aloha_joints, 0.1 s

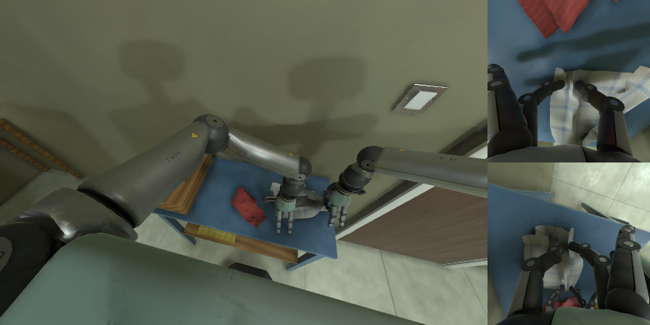R joints 92 44 -122 101 -60 -4 -55, 493 -268 61, 0 0 -100, -94 -34 0, 0, tips 0 -10 145, 23 84 143, 0 7 146, -23 78 145. L joints 80 -6 -115 79 -65 -6 7, 446 -80 17, 1 0 -100, 98 20 1, 14, tips 0 18 143, 23 -99 133, 0 -14 144, -23 -99 132. Torso joints 788. Base. Camera 129 15 728, 60 14 -79, 23 -97 0
[1.395, -0.097, -1.999, 1.370, -1.133, -0.104, 0.114, 0.11, 0.000, 0.018, 0.143, 0.023, -0.099, 0.133, 0.000, -0.014, 0.144, -0.023, -0.099, 0.132, 1.611, 0.765, -2.131, 1.762, -1.041, -0.073, -0.952, 0.00, 0.000, -0.010, 0.145, 0.023, 0.084, 0.143, 0.000, 0.007, 0.146, -0.023, 0.078, 0.145, 0.788, 0.000, 0.000, 0.000]

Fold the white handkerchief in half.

[1.392, -0.097, -2.000, 1.369, -1.131, -0.102, 0.112, 0.00, 0.000, -0.004, 0.133, 0.023, -0.093, 0.137, 0.000, 0.015, 0.129, -0.023, -0.093, 0.137, 1.611, 0.766, -2.130, 1.763, -1.042, -0.073, -0.952, 0.00, 0.000, 0.015, 0.131, 0.023, 0.090, 0.140, 0.000, -0.027, 0.123, -0.023, 0.078, 0.145, 0.788, 0.000, 0.000, 0.000]
